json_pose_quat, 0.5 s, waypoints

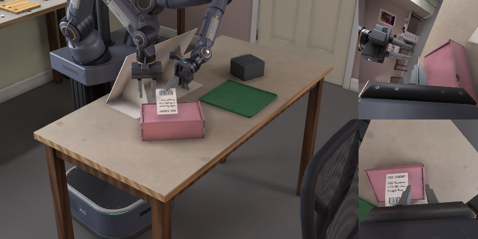R 488 -215 979, 0 0 -100, -64 -77 0, 36. L 487 -110 964, 9 -95 -30, -31 26 -91, 0. Base. Camera 1837 -1409 1897, -61 62 -50, 71 70 0
{"right": {"position": [0.488, -0.215, 0.979], "rotation": [0.002, 0.941, -0.339, -0.001], "gripper": 0.036}, "left": {"position": [0.487, -0.110, 0.964], "rotation": [0.057, 0.153, -0.792, 0.588], "gripper": 0.000}, "base": [0.000, 0.000, 0.000]}

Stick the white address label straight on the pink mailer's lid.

{"right": {"position": [0.509, -0.205, 0.966], "rotation": [0.003, 0.939, -0.343, -0.001]}, "left": {"position": [0.483, -0.107, 0.933], "rotation": [0.059, 0.150, -0.792, 0.588]}}
